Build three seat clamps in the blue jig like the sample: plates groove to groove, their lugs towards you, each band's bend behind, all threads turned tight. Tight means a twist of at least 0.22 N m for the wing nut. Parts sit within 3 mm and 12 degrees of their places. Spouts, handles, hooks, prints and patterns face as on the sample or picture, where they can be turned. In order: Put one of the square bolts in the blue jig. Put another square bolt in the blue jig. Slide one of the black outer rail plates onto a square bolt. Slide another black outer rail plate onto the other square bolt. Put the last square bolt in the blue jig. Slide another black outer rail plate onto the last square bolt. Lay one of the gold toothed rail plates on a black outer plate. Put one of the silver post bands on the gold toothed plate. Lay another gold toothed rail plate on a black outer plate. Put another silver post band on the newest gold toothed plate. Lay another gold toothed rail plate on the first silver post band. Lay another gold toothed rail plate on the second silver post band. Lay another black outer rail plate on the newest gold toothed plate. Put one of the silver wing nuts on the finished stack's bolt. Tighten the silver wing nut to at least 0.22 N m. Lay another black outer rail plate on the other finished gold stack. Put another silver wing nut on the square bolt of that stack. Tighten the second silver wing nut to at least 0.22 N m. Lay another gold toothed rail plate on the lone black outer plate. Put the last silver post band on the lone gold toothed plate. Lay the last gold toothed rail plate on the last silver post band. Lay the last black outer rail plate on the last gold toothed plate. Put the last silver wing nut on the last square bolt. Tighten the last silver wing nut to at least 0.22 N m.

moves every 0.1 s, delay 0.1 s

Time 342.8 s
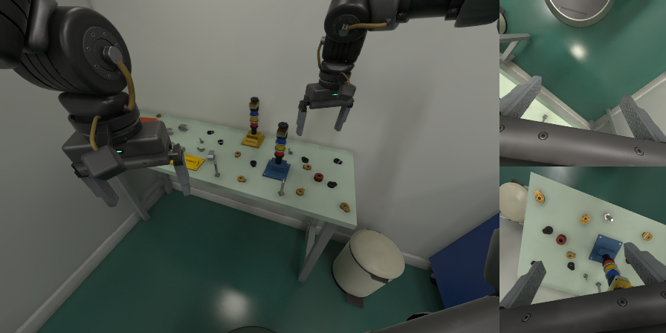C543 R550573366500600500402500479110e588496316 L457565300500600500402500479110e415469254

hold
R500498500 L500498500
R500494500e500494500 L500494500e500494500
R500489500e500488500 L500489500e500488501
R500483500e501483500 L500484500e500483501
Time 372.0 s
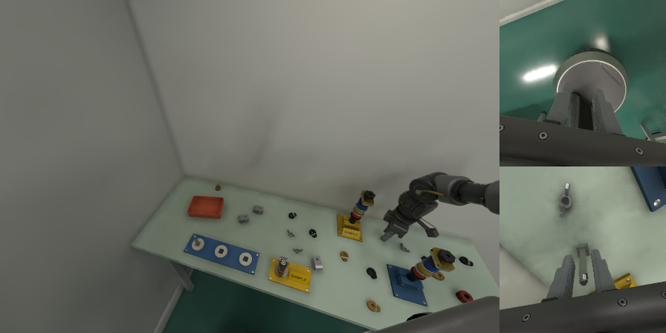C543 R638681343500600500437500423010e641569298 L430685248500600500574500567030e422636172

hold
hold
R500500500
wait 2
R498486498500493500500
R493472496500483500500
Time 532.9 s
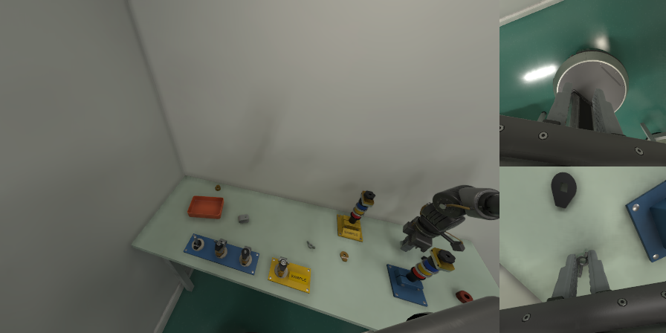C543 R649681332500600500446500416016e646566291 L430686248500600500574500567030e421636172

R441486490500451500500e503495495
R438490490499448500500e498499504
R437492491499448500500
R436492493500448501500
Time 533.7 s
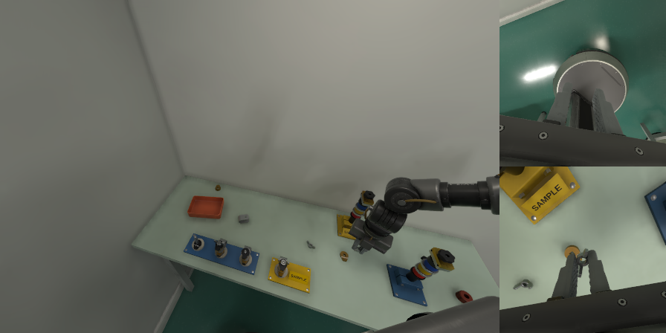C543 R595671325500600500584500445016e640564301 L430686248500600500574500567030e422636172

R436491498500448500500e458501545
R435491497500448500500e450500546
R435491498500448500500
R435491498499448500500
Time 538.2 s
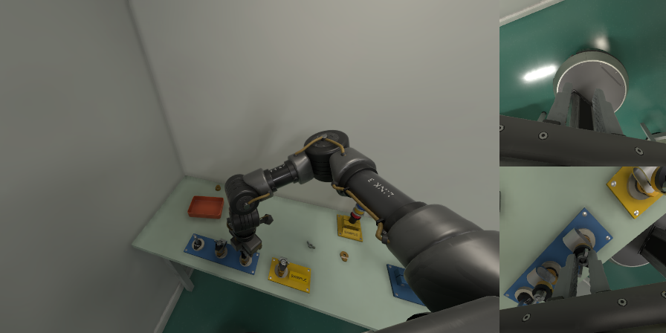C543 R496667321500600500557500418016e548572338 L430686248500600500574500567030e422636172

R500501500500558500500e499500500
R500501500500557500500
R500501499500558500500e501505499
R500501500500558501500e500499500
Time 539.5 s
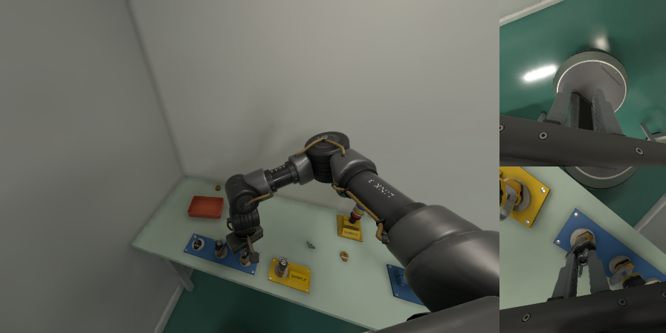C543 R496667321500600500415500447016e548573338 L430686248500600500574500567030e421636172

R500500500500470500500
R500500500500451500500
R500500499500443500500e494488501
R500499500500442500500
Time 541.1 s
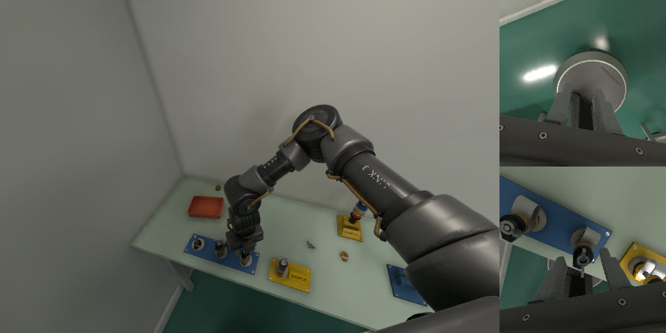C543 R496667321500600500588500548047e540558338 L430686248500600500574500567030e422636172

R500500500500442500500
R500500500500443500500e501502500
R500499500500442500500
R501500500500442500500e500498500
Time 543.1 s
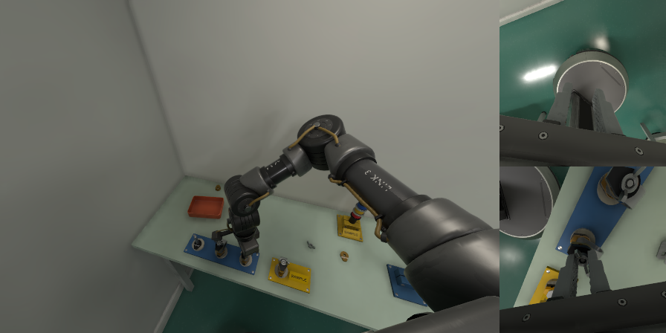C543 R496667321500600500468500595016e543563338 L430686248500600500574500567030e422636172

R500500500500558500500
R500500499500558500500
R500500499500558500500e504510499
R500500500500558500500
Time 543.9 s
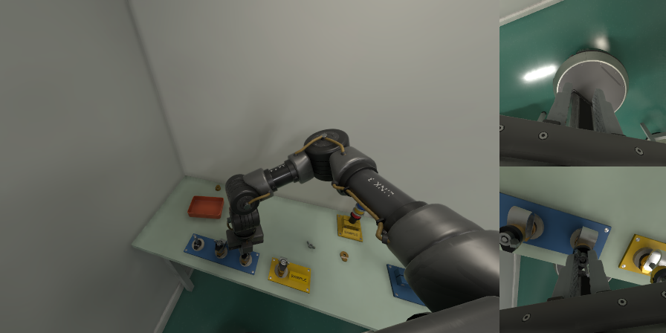C543 R496667321500600500599500512016e548571338 L430686248500600500574500567030e422636172

R500500500500559500500e498497500
R500500500500558500500e501501500
R500500500500559500500e499499500
R500500500500559500500
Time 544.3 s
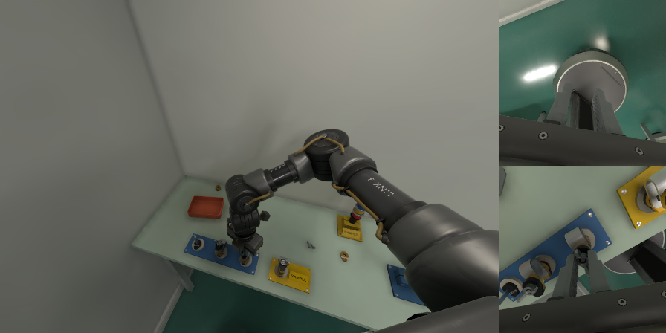C543 R496667321500600500572500431016e548572338 L430686248500600500574500567030e422636172

R500500500500559500500e500500500
R500500500500559500500e498498500
R500500500500558500500e501501500
R500500500500558500500e499499500
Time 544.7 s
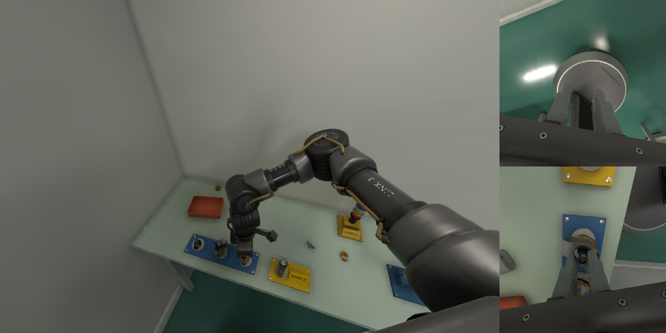C543 R496667321500600500492500400016e548572338 L430686248500600500574500567030e422636172

R500500500500559500500
R500500500500554500500e502507499
R500500500500534500500
R500500500500512500500
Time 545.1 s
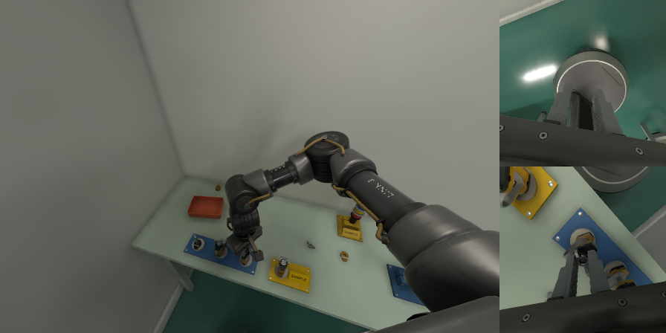C543 R496667321500600500419500442016e548573338 L430686248500600500574500567030e422636172

hold
hold
R500500500500496500531
R500500500500489500500
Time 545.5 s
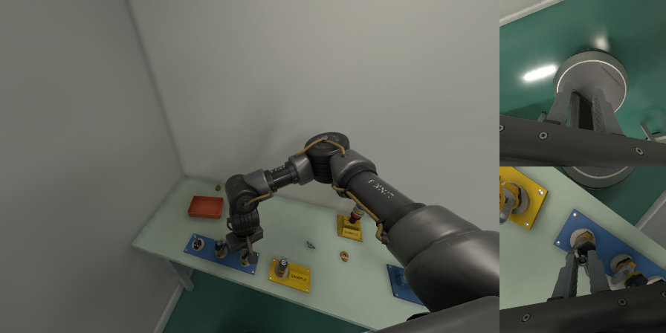C543 R496667321500600500413500451016e548574338 L430686248500600500574500567030e421636172

R500500500500470500500
R500500500500452500500e495490501
R500500500500443500500
R500500499500441500500
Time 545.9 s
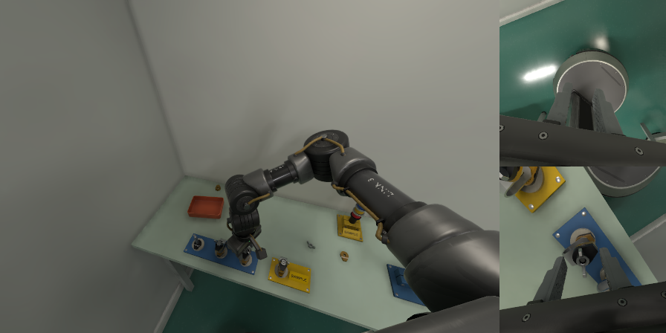C543 R496667321500600500442500419047e547571338 L430686248500600500574500567030e421636172

R500500500500442500500e494486501
R501500500500442500500
R500499500500442500500
R500500499500443500500e493487500
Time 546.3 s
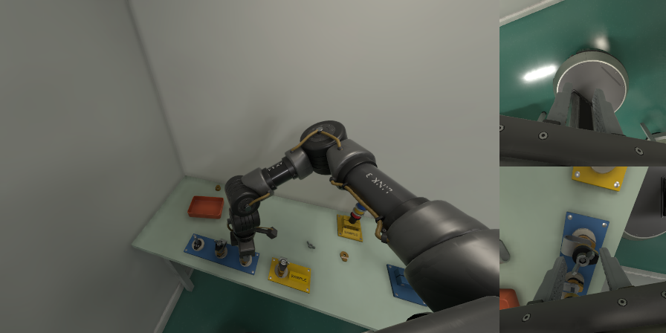C543 R496667321500600500527500404047e545566338 L430686248500600500574500567030e422636172

R500499500500441500500
R500499501500441500500
R500500500500441500500e492487499
R500500499500442500500e494493499
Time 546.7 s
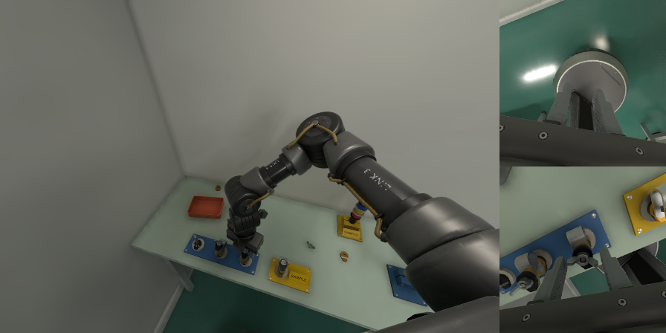C543 R496667321500600500592500460047e542561338 L430686248500600500574500567030e422636172

R500499500500442500500e499497500
R501500500500443500500e501501500 Le502500500
R500500500500443500500e501501500
R500500500500442500500
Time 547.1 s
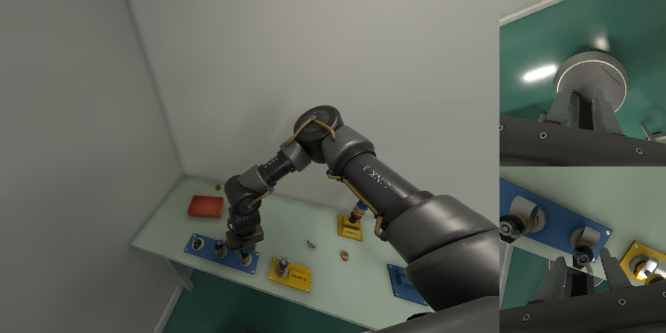C543 R496667321500600500584500555047e541559338 L430685248500600500574500567030e422636172

R500500500500442500500e500500500
R500500500500442500500e501503500
R500500500500442500500e501503500
R500500500500441500500
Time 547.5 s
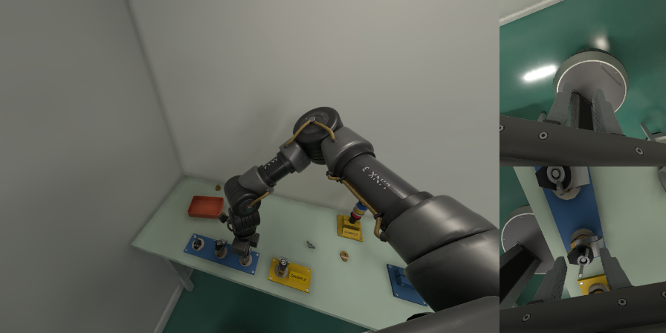C543 R496667321500600500522500598047e540559338 L430686248500600500574500567030e422636172

R501500500500442500500e500499500
R500499500500442500500
R500500500500442500500e501501500
R500500500500442500500e501502500
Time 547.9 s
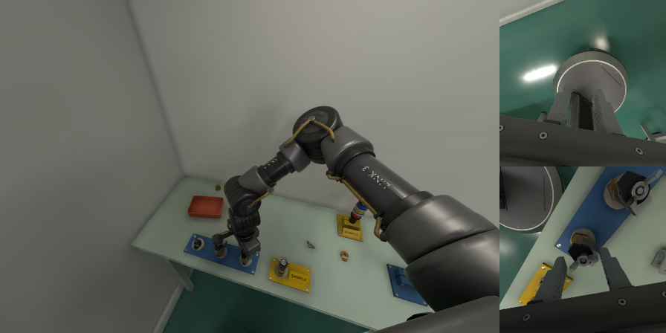C543 R496666321500600500429500571047e540558338 L430685248500600500574500567030e422636172

R500500500500442500500
R500500500500446500460
R500500500500470500460
R500500500500499500460
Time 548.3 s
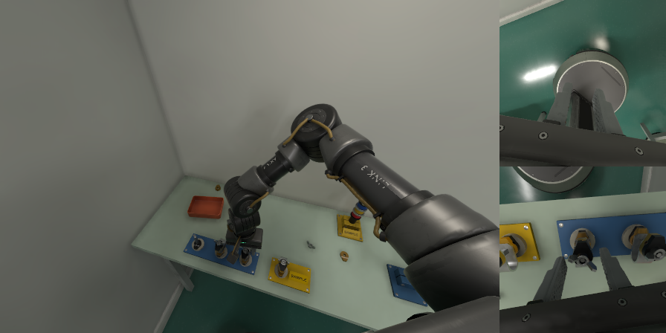C543 R496667321500600500400500504047e538556338 L430686248500600500574500567030e422636172

R500500500499528500500
R501501500499549500469
R501501500500557500500
R500500500500558500500
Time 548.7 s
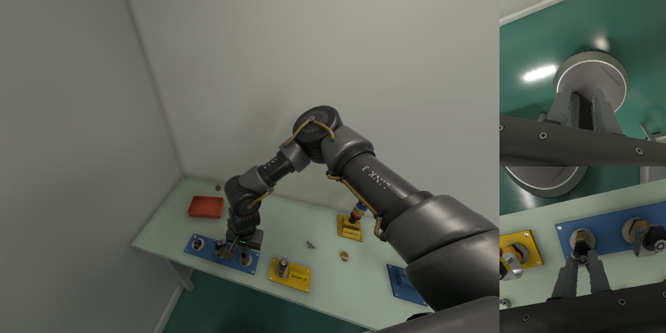C543 R496667321500600500407500536016e541558338 L430686248500600500574500567030e422636172

R500500500500558500500
R500501500500558500500e505510500
R500501500500559500500
R500500500500559500500
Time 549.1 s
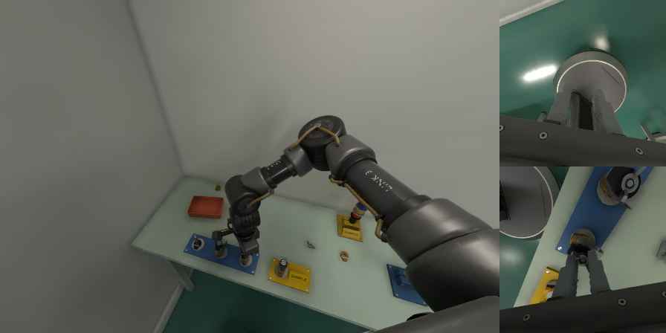C543 R496667321500600500479500598016e545565339 L430686248500600500574500567030e422636172

R500500500500558500500
R500501500500558500500
R500501499500558500500
R500501499500559500500
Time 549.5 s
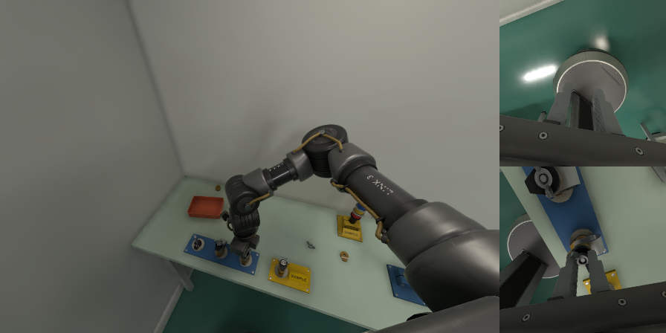C543 R496667321500600500554500584016e547570338 L430686248500600500574500567030e422636172

R500501500500559500500e501502500
R500501500500559500500e500497501
R500501499500558500500e501502500
R500501499500558500500e499499500
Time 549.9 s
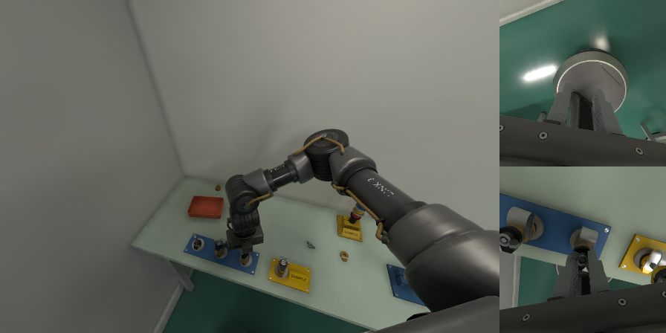C543 R496667321500600500599500511016e548572338 L430686248500600500574500567030e422636172

R500501500500559500500
R500501500500558500500e500501500
R500501500500559501500e499498500
R500501500500558500500
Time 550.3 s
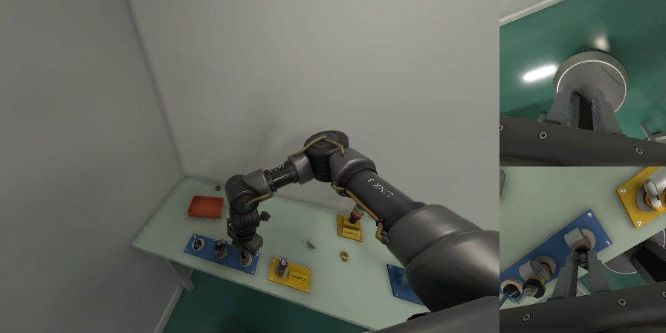C543 R496667321500600500571500430016e548572338 L430686248500600500574500567030e422636172

R500500500500558500500e500500500
R500500500500558500500e499499500
R500500500500559500500e500500500
R500500500500558500500e499499500
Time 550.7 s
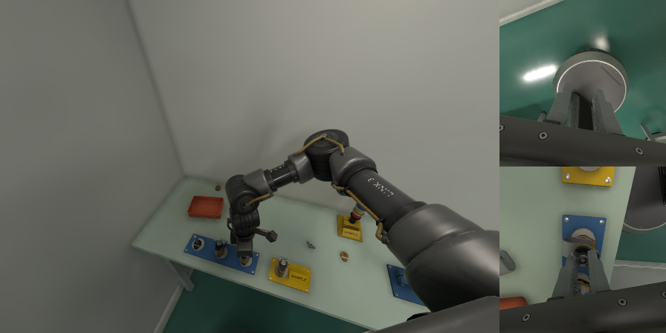C543 R496667321500600500490500400016e548572338 L430686248500600500574500567030e422636172

R500500500500558500500
R500500500500555500500
R500500500500534500500
R500500500500512500500
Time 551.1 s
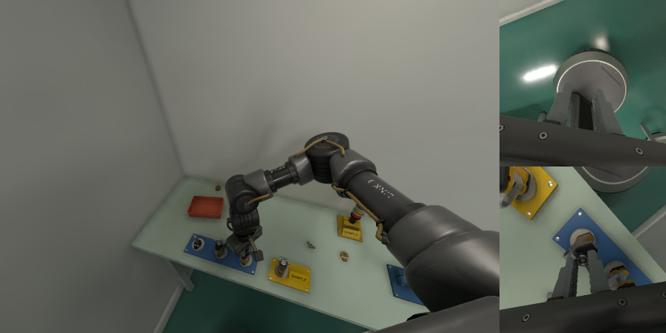C543 R496667321500600500415500447016e549575338 L430686248500600500574500567030e422636172

hold
hold
R500500500500496500531e499495501
R500500500500489500500
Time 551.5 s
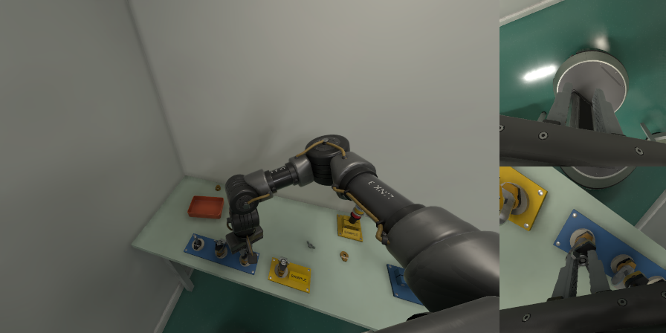C543 R496667321500600500413500451016e549575338 L430686248500600500574500567030e422636172

R500500500500472500500
R500500500500456500500
R500500500500448500500
R500500500500447500500e494488501
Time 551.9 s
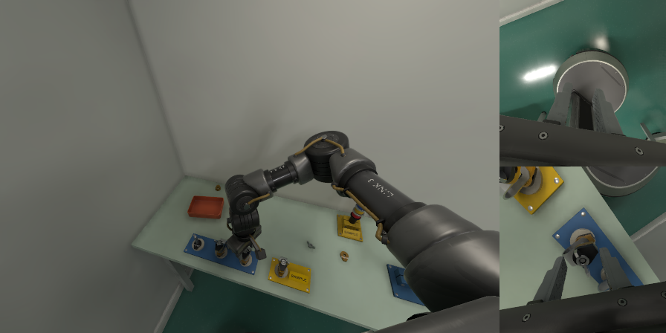C543 R496667321500600500439500421047e548572338 L430686248500600500574500567030e422636172

R500500500500446500500
R500499500500447500500
R500500499500447500500e495488501
R500500500500446500500
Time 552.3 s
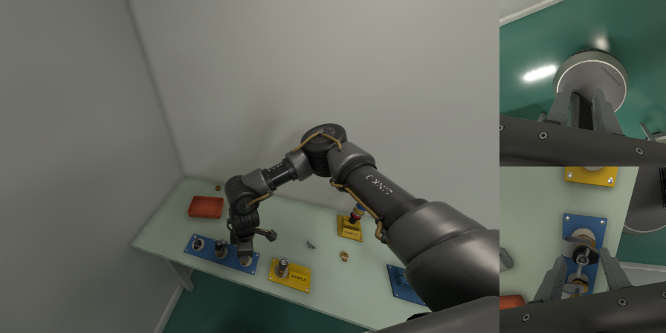C543 R496667321500600500515500401047e546568338 L430686248500600500574500567030e422636172

R500499500500446500500
R500499500500447500500e494487500
R500500500500447500500
R500500500500447500500
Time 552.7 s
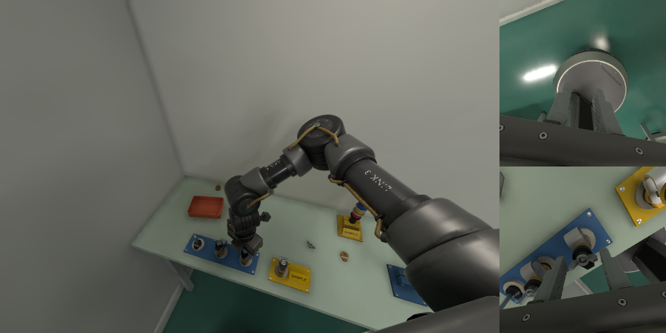C543 R496667321500600500582500443047e543562338 L430686248500600500574500567030e422636172

R500500500500447500500
R501500500500446500500e499496500
R500500500500447500500
R500500500500447500500e501502500
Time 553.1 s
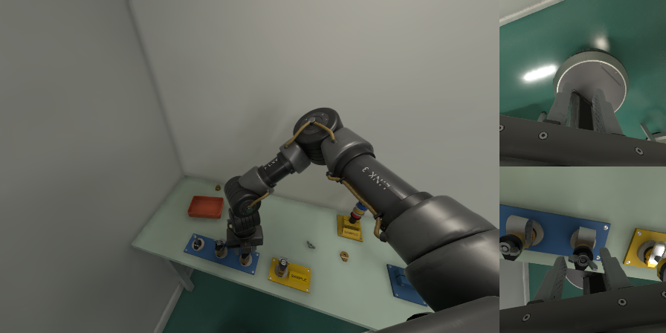C543 R496667321500600500598500521047e541559338 L430686248500600500574500567030e422636172

R500499500500446500500
R501500500500447500500e500499500
R500500500500447500500e500500500
R500500499500451500460
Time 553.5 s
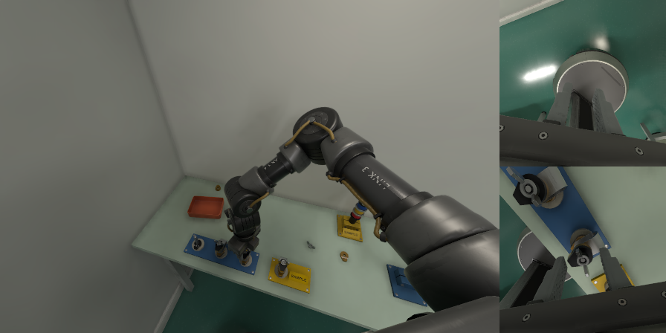C543 R496667321500600500552500585047e540559338 L430686248500600500574500567030e422636172

R500500500500473500460
R500500500500500500460
R500500500500526500500
R500500500500545500469
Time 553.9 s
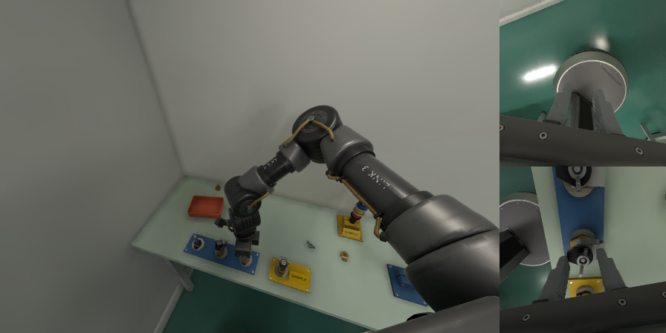C543 R496667321500600500514500599032e540558338 L430685248500600500574500567030e421636172

R500501500500552500500
R500501500500554500500
R500501500500554500500
R500501500500553500500e506510500
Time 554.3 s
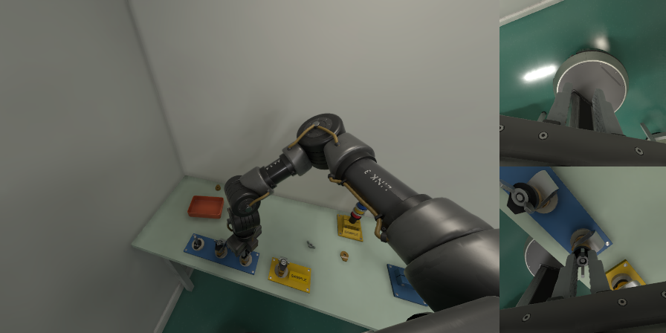C543 R496667321500600500577500563016e543563338 L430685248500600500574500567030e421636172

R500501500500554500500
R500501500500553500500
R500501500500553500500
R500501500500554500500
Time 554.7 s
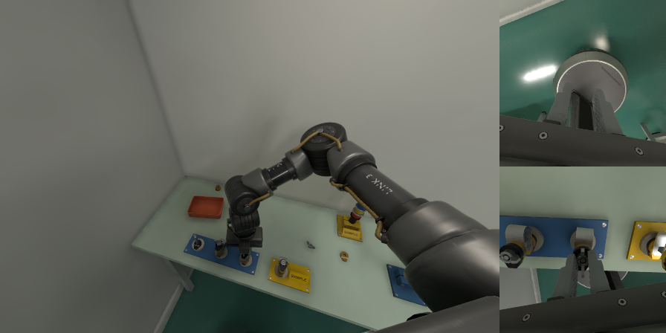C543 R496667321500600500599500488016e546568338 L430686248500600500574500567030e422636172

R500501499500554500500e504510499
R500501499500554500500e504505500
R500501499500554500500e499499500
R500501500500553500500
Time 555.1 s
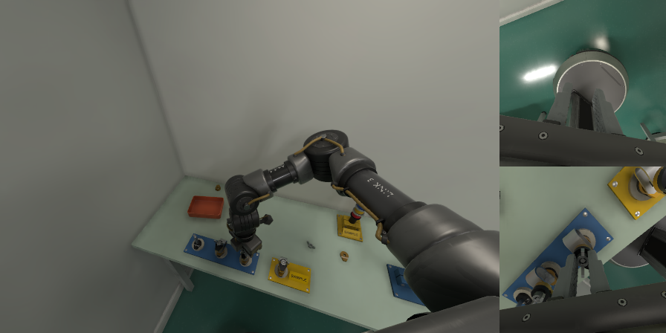C543 R496667321500600500559500419016e548572338 L430686248500600500574500567030e421636172

R500501500500553500500e500500500
R500501500500553501500e501497501
R500501500500554501500
R500501500500553500500
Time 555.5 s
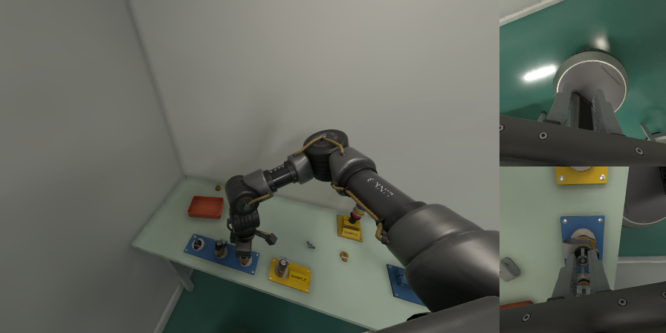C543 R496667321500600500472500404016e548573338 L430686248500600500574500567030e421636172

R500501500499554500500e500504499
R500501500500550500500e500496501
R500501500500532500500
hold
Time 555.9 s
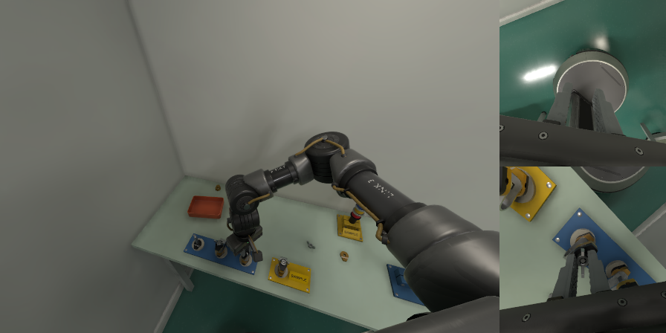C543 R496667321500600500417500444016e548573338 L430686248500600500574500567030e421636172

hold
hold
R500500500500496500531
R500500500500489500500
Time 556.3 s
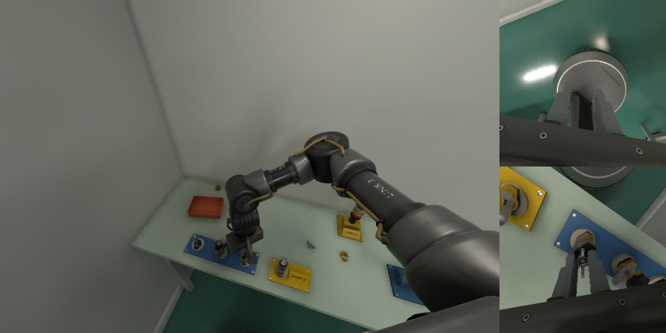C543 R496667321500600500412500452016e548573338 L430685248500600500574500567030e421636172

R500500500500469500500
R500500500500451500500e495489501
R499500500500443500500
R500500500500441500500
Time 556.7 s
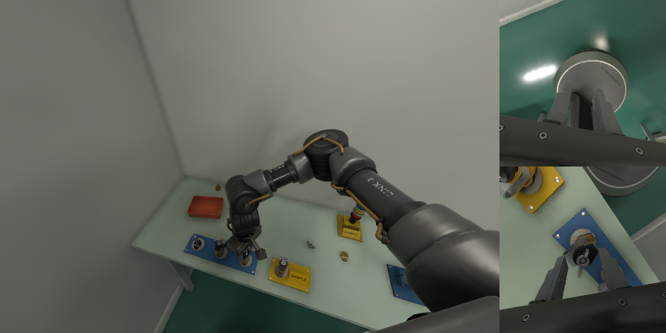C543 R496667321500600500440500420047e547571338 L430686248500600500574500567030e421636172

R501500500500441500500e494486501
R500500500500442500500
R500499500500442500500
R500499500500441500500e493486500
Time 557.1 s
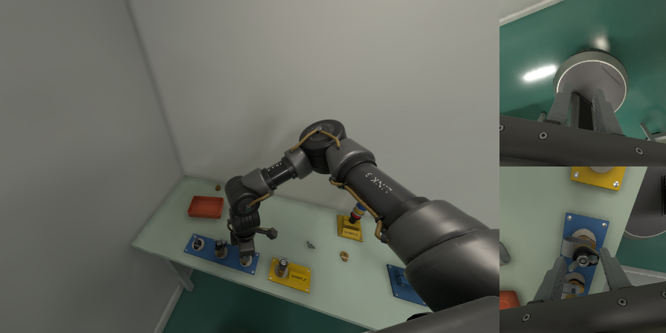C543 R496668321500600500525500403047e544565338 L430686248500600500574500567030e421636172

R500500500500442500500
R500500500500441500500
R500500499500442500500
R500499500500441500500e496497499
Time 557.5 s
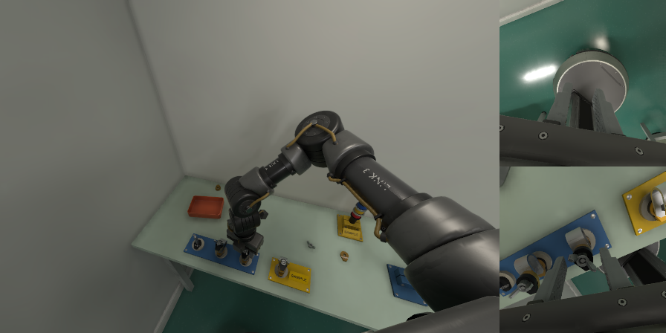C543 R496667321500600500591500458047e541560338 L430685248500600500574500567030e421636172

R500499500500441500500e501501500
R501500500500442500500e501502500
R500500500500443500500
R500500500500441500500e500500500
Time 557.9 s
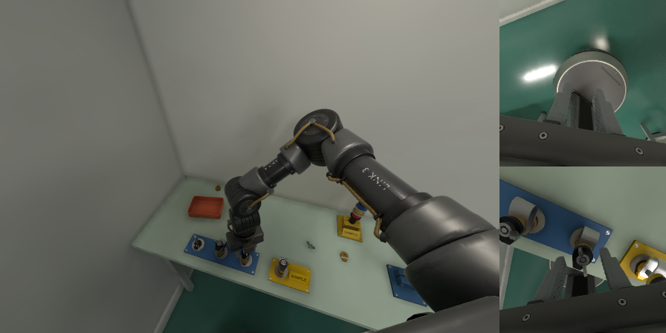C543 R496668321500600500590500544047e541560338 L430686248500600500574500567030e421636172

R500500500500441500500
R500500500500442500500e501502500
R500500500500441500500
R501500500500441500500e501502500
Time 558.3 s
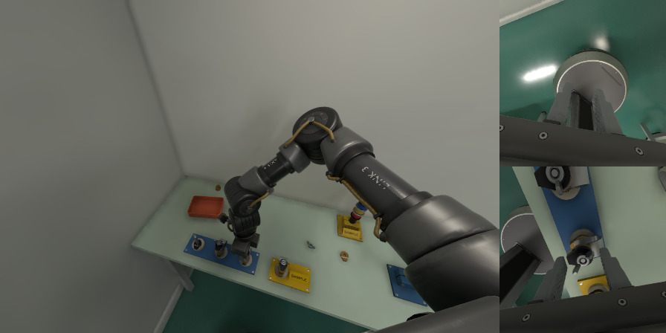C543 R496667321500600500511500599047e540559338 L430686248500600500574500567030e421636172

R500500500500442500500
R500500500500442500500e501503500
R500499500500441500500
R501500500500442500500
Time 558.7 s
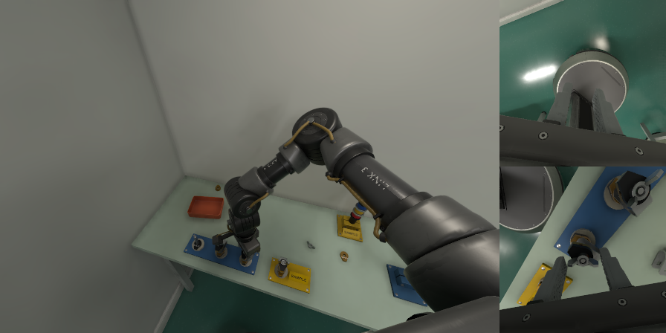C543 R496667321500600500437500578047e540559338 L430686248500600500574500567030e421636172

R500500500500441500500
R500500500500446500460
R500499500500467500460
R500500500500488500460
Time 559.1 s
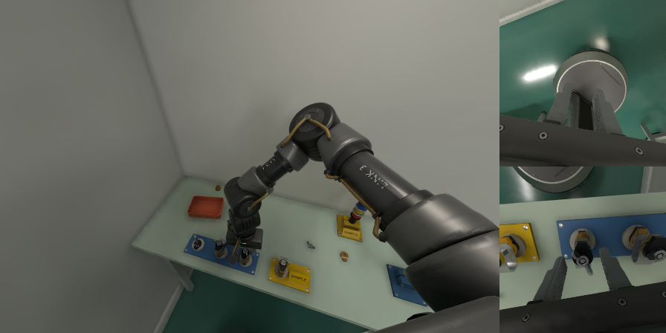C543 R496667321500600500400500503043e538555337 L430686248500600500574500567030e421636172

R500500500500498500471
hold
hold
R500500500500504500500
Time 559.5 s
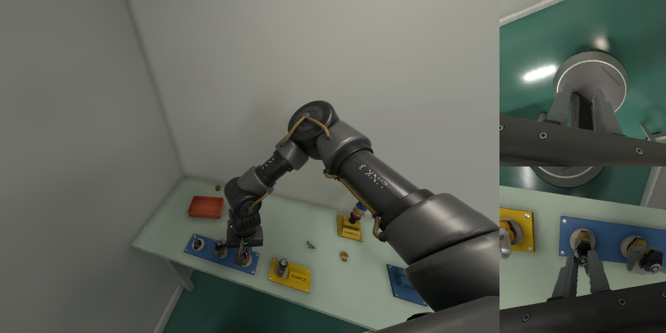C543 R496667321500600500400500493016e537555337 L430686248500600500574500567030e421636172

R500500500500524500500
R500501500500544500500
R500501500500553500500
R500501500500556500500
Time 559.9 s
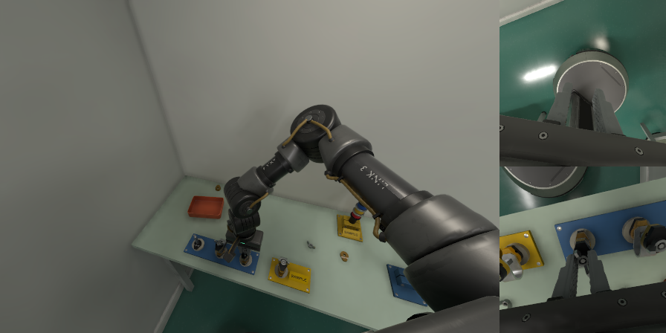C543 R496667321500600500407500536016e539557338 L430686248500600500574500567030e421636172

R500501500500556500500
R500501500500555501500
R500501500500555501500e509512501
R500501500500555500500
